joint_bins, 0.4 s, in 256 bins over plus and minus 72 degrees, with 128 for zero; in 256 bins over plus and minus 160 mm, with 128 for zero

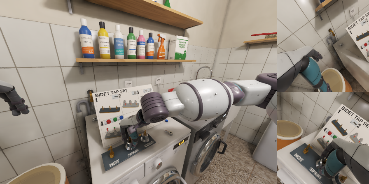R joints 148 62 -109 138 65 -64 66, 595 -149 61, -1 1 -100, 95 31 -1, 22, tips 21 34 153, 31 76 154, 6 76 154. L joints 133 60 -64 125 -102 98 -119, 643 222 263, 0 0 -100, -100 0 0, 119, tips 22 14 152, 30 -130 154, 6 -130 154. Torso joints 291. Base. Head -25 18. Camera 260 -41 434, 86 -40 -32, -42 -91 0

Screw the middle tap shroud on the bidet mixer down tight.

128 107 130 127 131 81 205 16 128 128 128 127 127 128 128 128 128 128 128 128 128 128 128 128 255 128 128 128 128 128 128 128 128 128 128 128 128 128 128 128
